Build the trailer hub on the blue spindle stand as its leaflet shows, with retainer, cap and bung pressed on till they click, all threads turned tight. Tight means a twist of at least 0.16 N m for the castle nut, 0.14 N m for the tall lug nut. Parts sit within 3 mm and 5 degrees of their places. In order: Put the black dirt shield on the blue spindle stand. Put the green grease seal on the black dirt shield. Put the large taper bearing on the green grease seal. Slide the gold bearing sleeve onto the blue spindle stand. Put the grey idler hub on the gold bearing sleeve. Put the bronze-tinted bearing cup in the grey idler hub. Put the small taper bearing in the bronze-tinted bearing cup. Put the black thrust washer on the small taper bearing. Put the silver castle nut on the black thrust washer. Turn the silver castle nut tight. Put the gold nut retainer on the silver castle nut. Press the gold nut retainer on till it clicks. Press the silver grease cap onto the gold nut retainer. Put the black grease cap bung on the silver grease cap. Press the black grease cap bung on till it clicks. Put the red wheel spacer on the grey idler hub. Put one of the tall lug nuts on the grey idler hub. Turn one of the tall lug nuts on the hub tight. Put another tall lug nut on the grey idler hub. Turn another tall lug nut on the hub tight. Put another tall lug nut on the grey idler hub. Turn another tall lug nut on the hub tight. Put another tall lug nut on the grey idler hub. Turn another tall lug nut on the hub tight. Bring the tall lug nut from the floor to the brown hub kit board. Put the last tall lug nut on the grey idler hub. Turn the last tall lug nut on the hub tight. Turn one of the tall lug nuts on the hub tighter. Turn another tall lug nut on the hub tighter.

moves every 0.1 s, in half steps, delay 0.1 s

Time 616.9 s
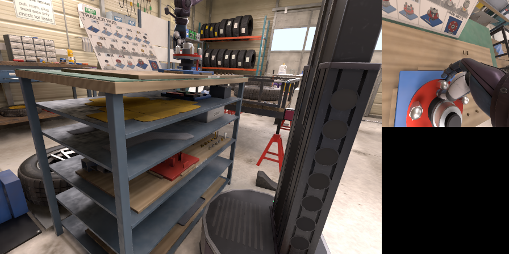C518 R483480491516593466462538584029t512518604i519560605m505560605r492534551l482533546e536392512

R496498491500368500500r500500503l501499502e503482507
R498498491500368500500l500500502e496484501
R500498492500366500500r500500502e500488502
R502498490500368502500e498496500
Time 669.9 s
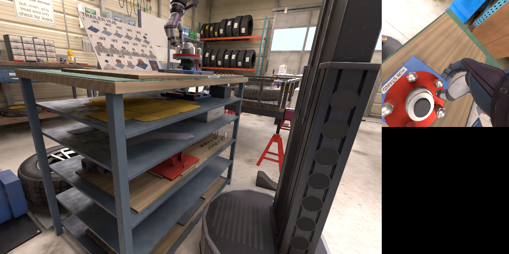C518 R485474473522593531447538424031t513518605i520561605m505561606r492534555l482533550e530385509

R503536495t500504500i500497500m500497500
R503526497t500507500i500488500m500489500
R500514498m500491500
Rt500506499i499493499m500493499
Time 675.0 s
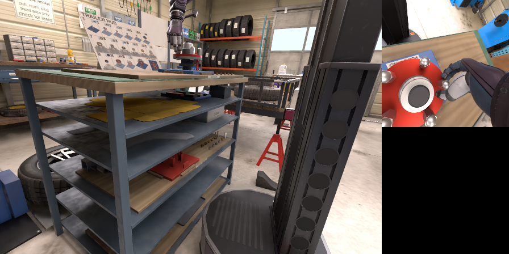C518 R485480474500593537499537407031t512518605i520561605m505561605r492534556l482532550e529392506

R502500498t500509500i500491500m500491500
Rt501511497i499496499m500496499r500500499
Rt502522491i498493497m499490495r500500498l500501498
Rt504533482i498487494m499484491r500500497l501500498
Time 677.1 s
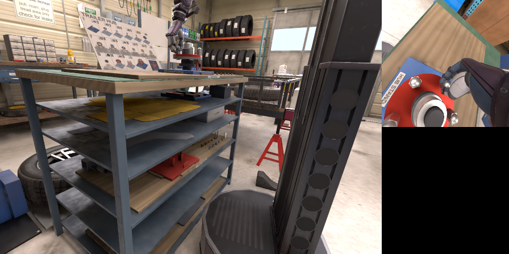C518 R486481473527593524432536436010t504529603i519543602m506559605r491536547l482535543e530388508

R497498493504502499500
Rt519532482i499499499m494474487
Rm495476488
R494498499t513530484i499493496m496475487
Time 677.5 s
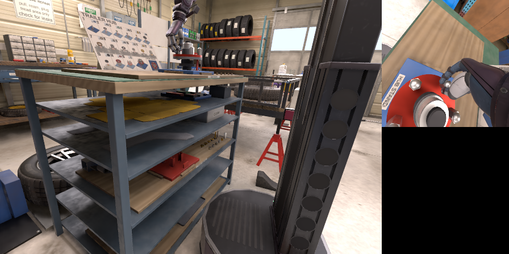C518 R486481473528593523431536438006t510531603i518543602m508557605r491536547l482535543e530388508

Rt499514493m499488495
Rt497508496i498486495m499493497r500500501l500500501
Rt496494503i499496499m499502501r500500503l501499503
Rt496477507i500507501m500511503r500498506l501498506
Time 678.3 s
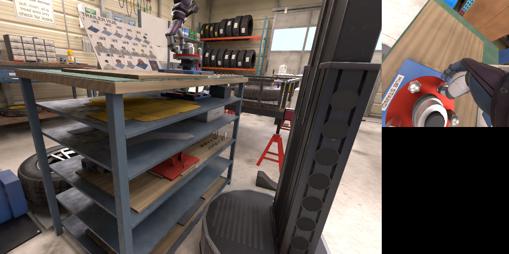C518 R485480473528593524430537439026t514521605i520560606m506560605r491534552l482533547e529388507

Rt499500500l500500501
Rm500499500r500500502l500500501
Rl500500501
Rt500501500
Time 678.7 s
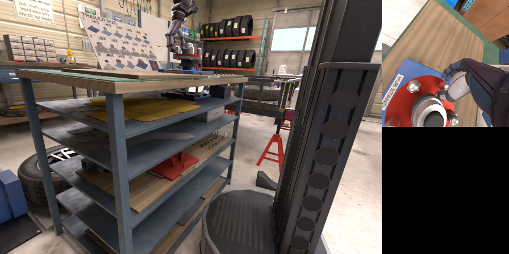C518 R485480473528593524430537439033t512516604i520561606m505562605r491534554l482533549e529388507

Rl501500501
hold
R500498498500502500500
R498498502500518500500
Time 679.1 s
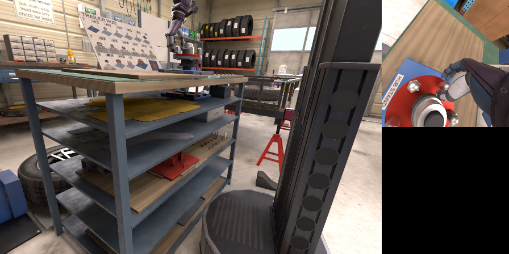C518 R485480473528593524430537439032t512517604i520561606m505561605r491534555l482533550e529388507

R492498507500532500500t500506500i500493500m500494500
R493498505502528500500t500512500i500488500m500488500
Rt500505499i500496499m500497499
R500500498t502517495i499492497m500492497r500500498l500500499
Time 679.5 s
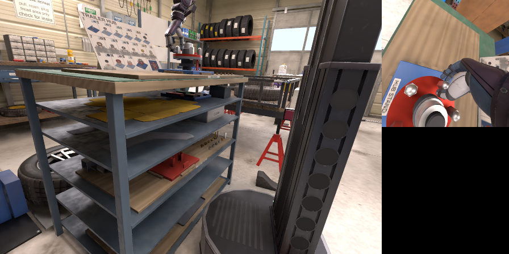C518 R484480474532593520422538450021t512522605i520555606m505556606r491534555l482533550e529388508

Rt504531486i498487494m499486493l500500498
Rt504531486i498486495m499485493r500500497
R500498498500506500500t502528488i498490497l501500498
R498498498500530500500t503530485i498489496m499483492r500500498l501500498
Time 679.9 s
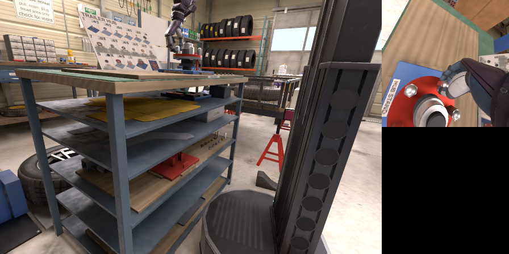C518 R484480474531593520421537451013t514526604i520549603m505555605r491534553l482533548e529388507

R496498499500558500500t503534482i498487495m499481491r500500498
R496500501500578500500t504537478i498486493m500479489r500500498l500500498
R496498501500578498500i498487494r500500498l500500498e504508501
R496498501500554498500t507537478i498490495r500500498
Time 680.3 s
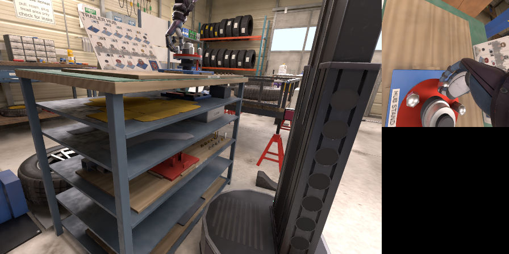C518 R484480473535593509410537476011t511527604i520546603m500554604r492534551l483533546e531390508

R496500499502526498500r500501498l500501498
hold
Rt510536479i497492496r500501498
hold
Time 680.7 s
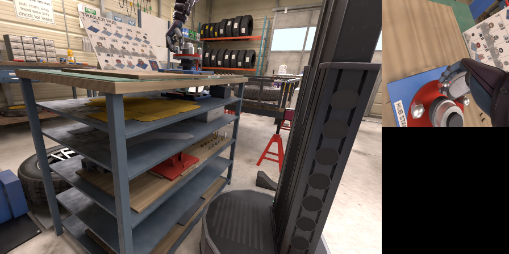C518 R484480474536593501407536499011t508527603i521545603m504556605r492535549l482534544e531390508

R498498498499516496500t510535480i497493496r500501499l500501499
R496498499499544496500
R496500501498570498500t511534481m500478489
R495500503500582498500t513535480i498492496m500477488e497514493
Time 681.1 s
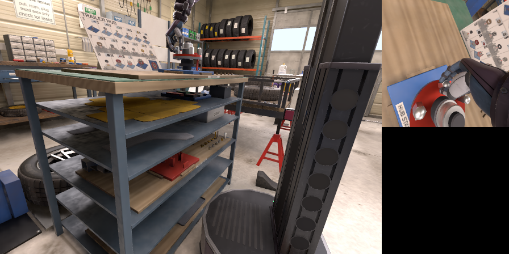C518 R484480473536593494408536513011t506527603i520545602m505557605r492536547l482535543e532392509

R495500503500568498500t515536479m499476488
R496500501501540496500t518536479m498475488
Rt520536478m498474487
hold
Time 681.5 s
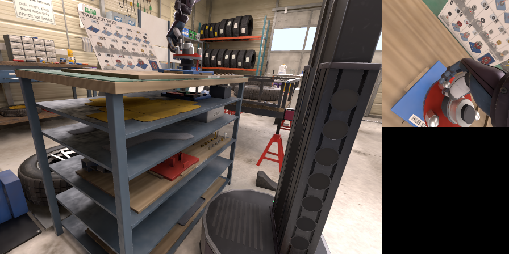C518 R483480473531593482418536545009t501528602i519542601m505558605r492536547l482535543e532393508

Rt522536478i498496498
Rt518529487i499497499m499479491
Rt507510498i499499500m500492498
Rt500499500i500501500m500501500
Rt500497500i500503500m500503500
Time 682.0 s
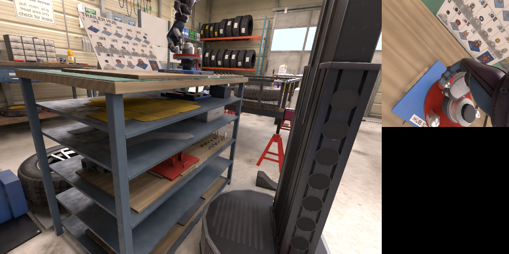C518 R483480473531593481419536546010t501527602i519543602m505558605r492536547l482535543e532393508

Rt501496500i501506500m500506500
Rt508490501i502516503m500509500r500500501l500499503
R500498500t512491502i501518503m500503500r500498505
Rt514492501i500512502m500498500r500499504l501498505
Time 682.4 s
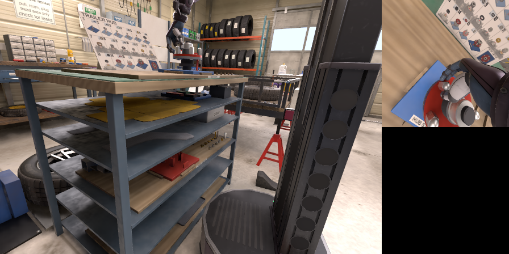C518 R483480474532593481419537546028t504519603i521553604m505565605r492536548l482534544e531393508

Rt506499501i499504501m500496500l500500503
Rt501502500r500500502l500500502
Rl500500501
Rr500500502l500500501
Rr500500502l500500501
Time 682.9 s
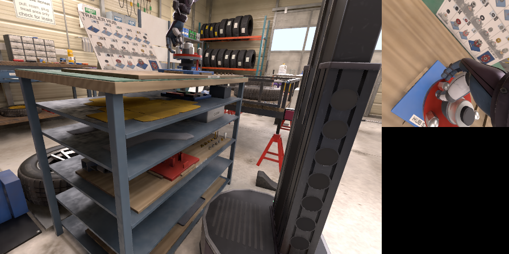C518 R483480474532593481419537546032t512517604i520561605m505562605r492534553l482534548e531393508

Rl500500501
R502500498
R505500503r500500501l501499501
R507500506t500510500i500490500m500490500
Rt501503500i500498500m500498500
R504498501t500502500i500497500m500497500
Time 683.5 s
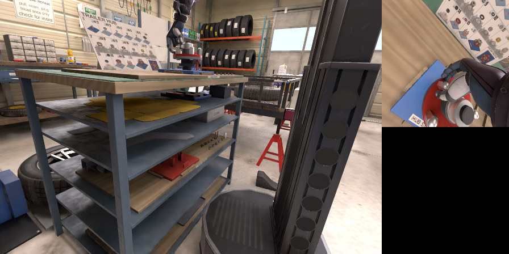C518 R483480474532593481420537546027t512519604i520559605m505559605r492534555l482533550e532393508

Rt500499500i500499500m500499500
Rt500507499i499494499m500495499r500500499l500500499
Rt501514497i499492498m500492498r500500497l500500498
Rt500499500i500499500m500498500r500500501l500500501
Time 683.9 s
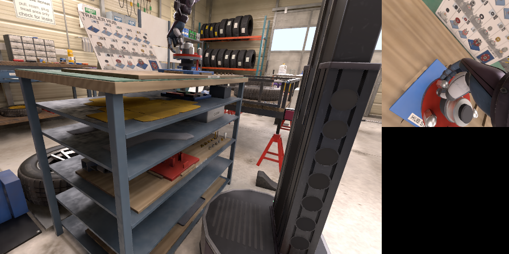C518 R484480475532593481419537546020t513522604i520554605m505555605r492534555l482533550e532393509

Rt500504499i500498500m500498499r500500501l500500501
Rt500510497i499496499m499495498r500500498l500501498
Rr500500497l501500498
R503500497t500511497i499495498m500494498l501500498
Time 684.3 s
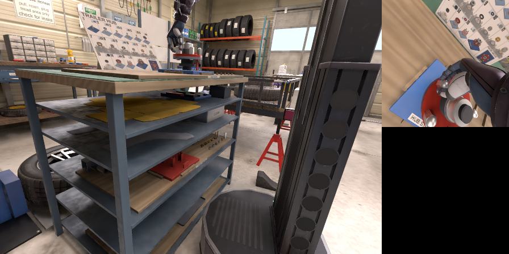C518 R484480475532593481419537546017t513524604i520552605m505554605r492534553l482533548e532393509

R506500493r500500498l500500498
Rr500500498l500500498
R503498495t500512497r500500498l500500498
R501498496t500513497i499494499m500493498r500500498l500501498
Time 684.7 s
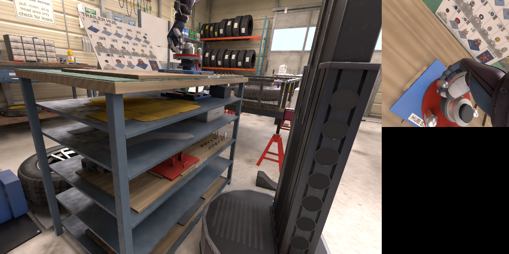C518 R484480475532593481419537546016t513524604i520552605m505554605r492534551l482533546e532393509

Rt501515495i499493498m500492497r500500498
Rt500510497i500495499m500494498r500501498l500501498
Rt500511497m500493498
Rt500513496i499494498m500492497l500501499
Rt500510497i499496499m500494498
Rt500504499i500499499m500498499
Rt500499500i500501500m500501500l500499501
Rt500497500i500504500m500503500
R502500498t500495500i500505500m500505500
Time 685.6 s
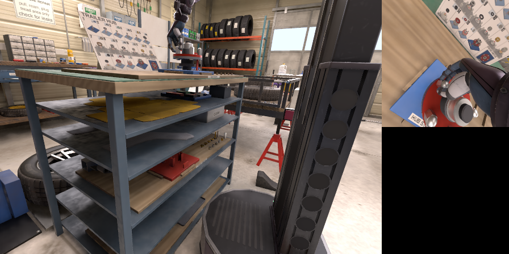C518 R484480474532593481419537546017t513524604i520552605m505555605r492535548l482535543e532393509

Rt500494500i500508500m500506500r500498502l500500502
Rt500496500r500499505l500500503
hold
Rr500500503
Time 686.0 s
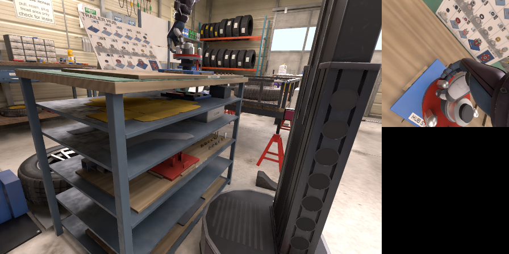C518 R484480475532593481419537546030t513518604i520560605m505561605r492533550l482534546e532393509

Rr500500503l501499503
hold
hold
R500476498l500500501
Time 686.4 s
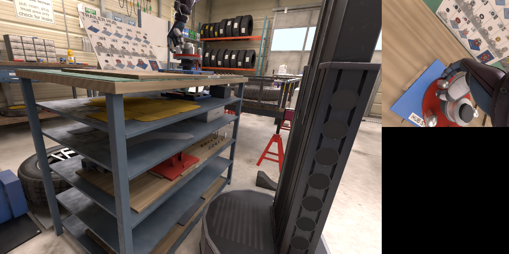C518 R484480475532593481419537546031t513517604i520561605m505561605r492533555l482533549e532393509

R500452498
R501432496
R503428495e503452515
R503418495
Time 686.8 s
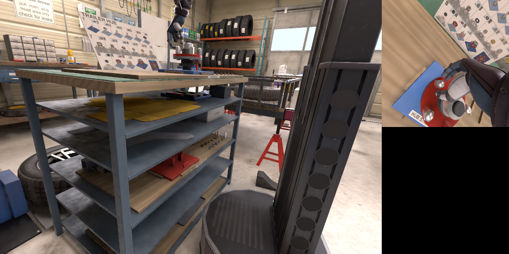C518 R484473475532593481419537546031t513517604i520561605m505561605r492534555l482533550e533389511

R510412492t500493500i500507500m500507500
R538422474t500486500i500514500m500514500
R567444457
R578462449t500492500
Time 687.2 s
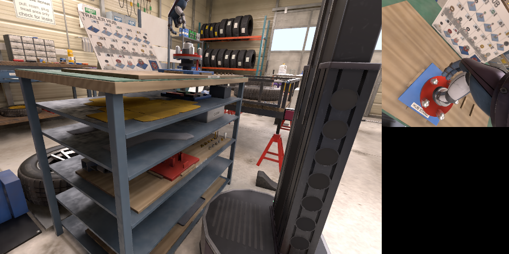C518 R486458473532593481419537546044t513511604i520568605m505568605r492534555l482533550e535380514

R565474457
R541486472
hold
R503500495500500498500
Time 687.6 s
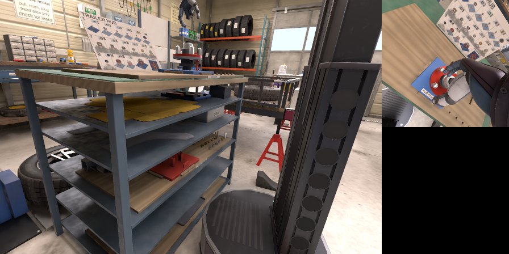C518 R499452465532593481419537546059t513503604i520575605m505575605r492534555l482533550e538378516

hold
hold
hold
hold
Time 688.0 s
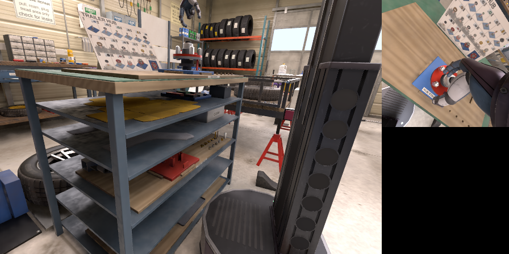C518 R499452465532593482420537546060t513503604i520575605m505575605r492534555l482533550e538378516

hold
hold
hold
hold
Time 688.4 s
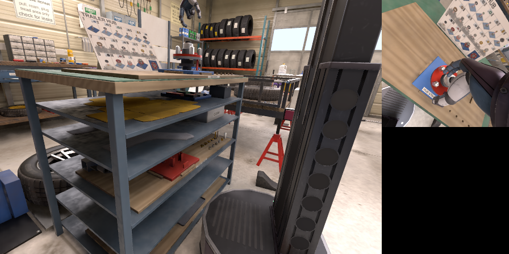C518 R499452465532593481420537546060t513503604i520575605m505575605r492534555l482533550e538378516

hold
hold
hold
hold
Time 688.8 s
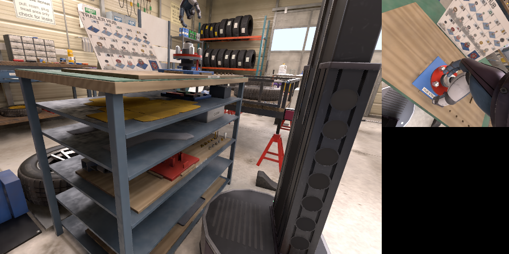C518 R499453465532593481420537546060t513503604i520575605m505575605r492534555l482533550e538378516

done
